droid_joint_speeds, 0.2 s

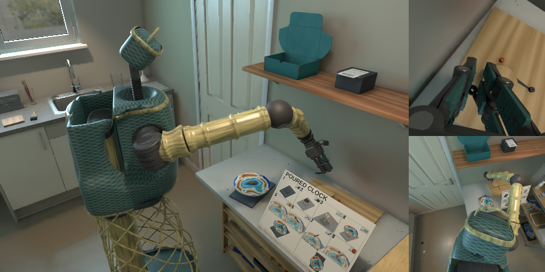R joints 106 10 41 74 -100 -69 -61, 968 -156 129, 39 -54 -75, -80 -60 2, 14. Torso joints 765. Base. Camera 45 -1224 1060, 20 85 -49, 97 -25 -4

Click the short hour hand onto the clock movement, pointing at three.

[0.45, 0.53, 0.05, 1.13, -0.35, 0.64, -0.65, 0.92, 0.002, 0.000, 0.000, 0.00]
